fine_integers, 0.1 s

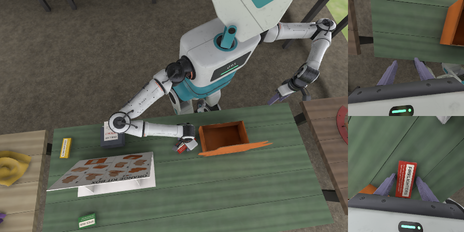R 282 -306 15, 0 0 -100, -99 -13 0, 74. L 361 245 151, 0 0 -100, -18 -98 0, 61. Base. Camera 429 -481 1053, -30 19 -94, 52 86 1
28222,-30602,1493,23618,-20656,-32,7435,36088,24547,15149,-31285,2820,-39,6098,0,0,0

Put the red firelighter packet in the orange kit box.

28219,-30604,1533,23583,-20693,-33,6835,36070,24549,15165,-31286,2819,-39,6098,4,-1,0
